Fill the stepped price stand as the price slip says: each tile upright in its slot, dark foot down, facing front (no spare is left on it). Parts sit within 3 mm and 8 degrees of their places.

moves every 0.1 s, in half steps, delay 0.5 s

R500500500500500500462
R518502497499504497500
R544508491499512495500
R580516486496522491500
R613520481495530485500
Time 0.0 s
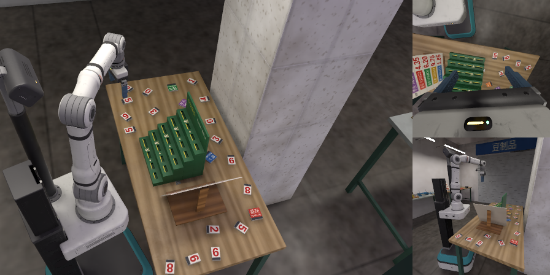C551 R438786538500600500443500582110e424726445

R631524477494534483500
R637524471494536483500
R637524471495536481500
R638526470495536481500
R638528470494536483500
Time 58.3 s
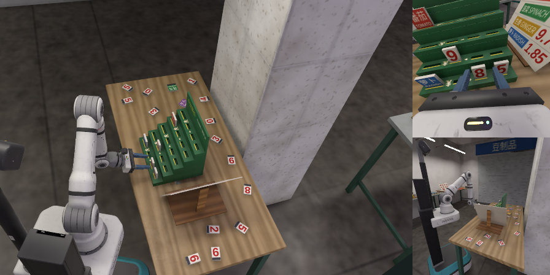C551 R473875509590537522519514403052e421759480

R560438463543566510500
R566440462541566510500
R572444463541566510500
R578448464541566510500
R581448469538566508500
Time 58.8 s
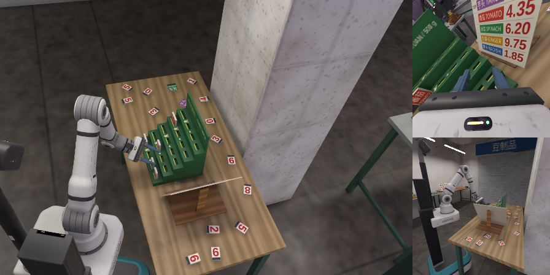C551 R487855500589544485461552424052e430745464

R586452472538564508500
R591456475540564506500
R594462481542564506500
R596468489542562506500
R596476499542562504500
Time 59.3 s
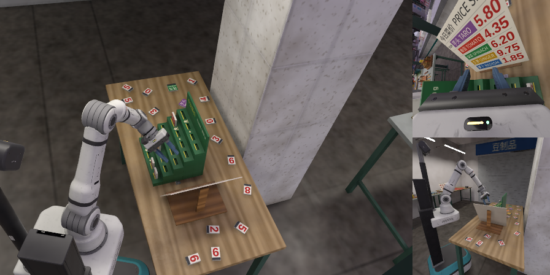C551 R506840490564564457425565486052e443739450

R597486507542564504500
R597494517544564505500
R599502523544562505500
R599512527544562507500
R598524529545564509500
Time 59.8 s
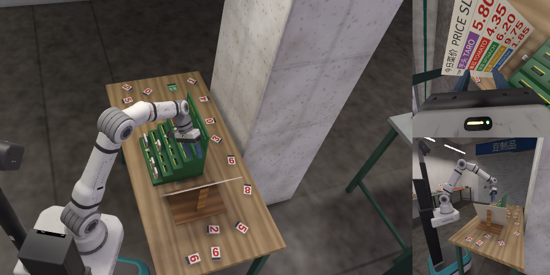C551 R531829485531585457434552554052e459742445

R596534529543564510500
R593540528543562512500
R591550524544562514500
R587560517542564516500
R580568510541564520500
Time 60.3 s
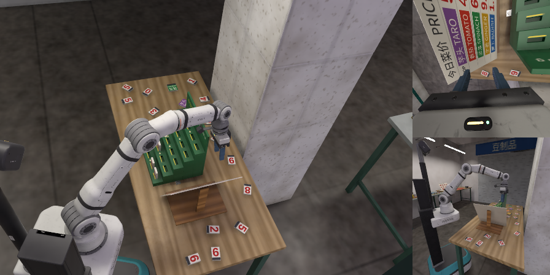C551 R558830490506599485480516597052e482757446

R574574503539564523500
R569582496535564523500
R560588492534564528500
R547592488535564530500
R534598485534562534500
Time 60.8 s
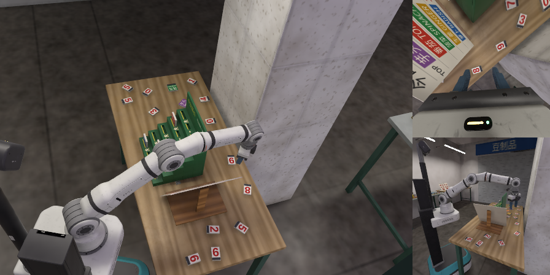C551 R583843496495597524539480590052e503781442

R519602482532560536500
R506606478530558537500
R494592479523550532500
R486572482515538525500
R485544489509524516500
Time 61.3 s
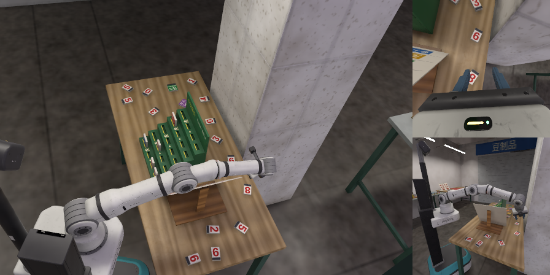C551 R599865494496582557587475542052e514800432

R491520494
hold
hold
hold
R498518498502502500500
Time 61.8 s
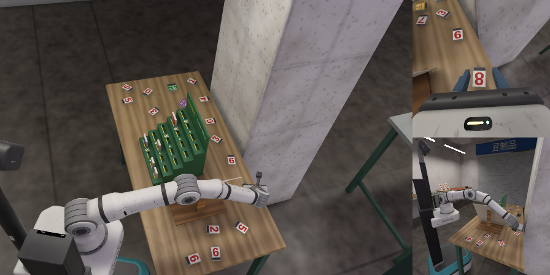C551 R599888489504567574600499496052e516803427

R498534498
R498536498
R500522500
hold
hold
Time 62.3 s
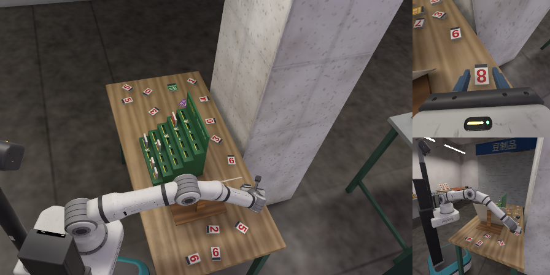C551 R598890489505567574600500493052e516803427

hold
R500500500
R500500500500500500460
R500500500500500500460
R500500500500500500460
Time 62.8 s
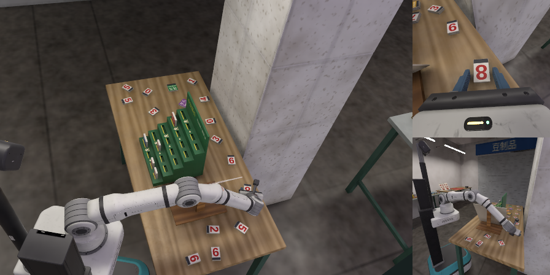C551 R598896488506566575600500493052e517807427

R500500500500500500460
R500500500500500500490
R500500500500500500490
R500496500500500500490
R500478500
R502452502500498498500
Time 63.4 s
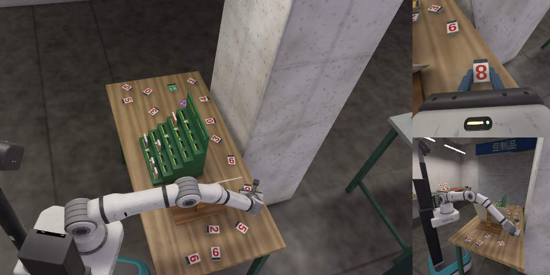C551 R598896489506566575600500493037e517807427

R513420512496490491500
R522394526489480484500
R519380533479472478500
R507376535470468472500
R478384531459468470500
R448396527451466469500
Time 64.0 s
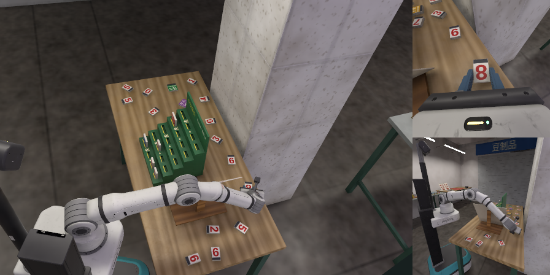C551 R598889489506566575600498494037e517804427

R415416515449464470500
R391436504451464471500
R376448491456462472500
R369456480460462475500
R368462474462462475500
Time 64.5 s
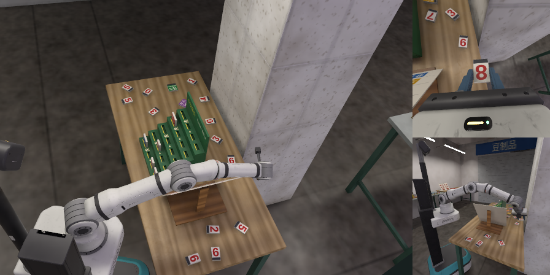C551 R596855498506585552593476529037e507785436

R370462472466460474500
R368462476470458472500
R372466483471454469500
R379474506473448467500
R391480537474444464500
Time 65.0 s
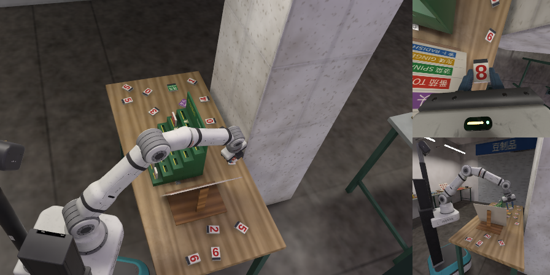C551 R565841495520596519568473568037e478751439

R413492573476442464500
R438502605479442466500
R464516624481446467500
R481524626484450471500
R495528603489460476500
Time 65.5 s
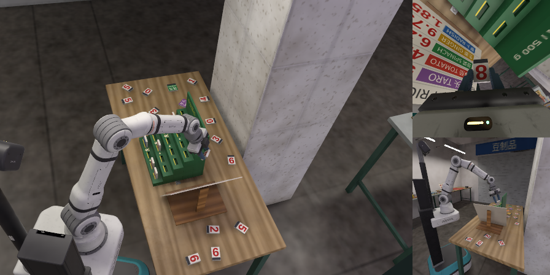C551 R532832496544589509521480596037e449733432

R503526573494474483500
R506516538498486490500
hold
hold
hold
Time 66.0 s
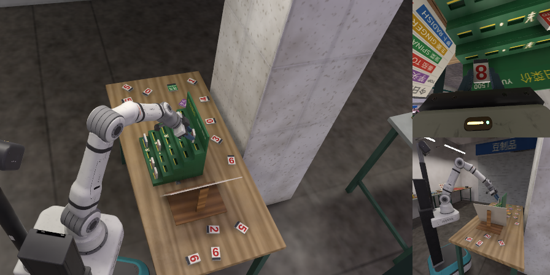C551 R522836526561576520471498596037e446738447

hold
hold
hold
R502500498
hold
